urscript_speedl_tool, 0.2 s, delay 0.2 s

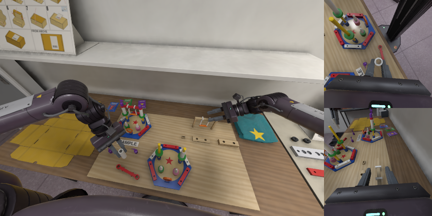R 276 482 391, -83 54 14, 16 0 99, 42. L -173 459 179, 31 91 -29, -67 0 -74, 18. Base. Camera 618, 0 73 69, 100 0 0

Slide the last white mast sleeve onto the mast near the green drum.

speedl(in_tool([-0.002, 0.001, -0.001, 0.00, 0.00, 0.00]), a=5) # right
rq_move(158) # right
speedl(in_tool([0.168, -0.164, -0.046, 0.02, -0.02, -0.08]), a=5) # left
rq_move(255) # left
set_base([0.000, 0.000, 0.00])
